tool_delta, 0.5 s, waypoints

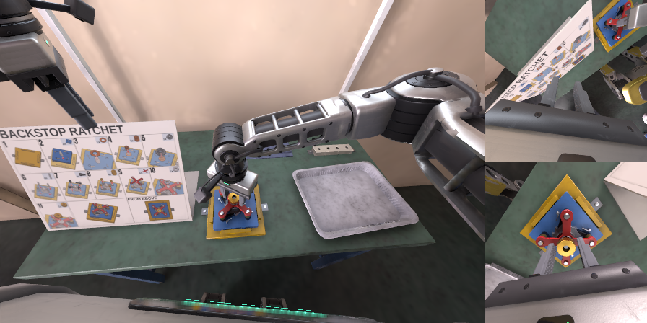R -24 415 216, 0 100 0, -89 0 45, 42. L -283 170 248, 0 100 0, 63 0 -78, 30. Base. Head 4 50. Camera 502, 0 77 64, 100 0 0

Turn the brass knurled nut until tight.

R500500499500500378500 L500500500499500500500 B500500500 E499500
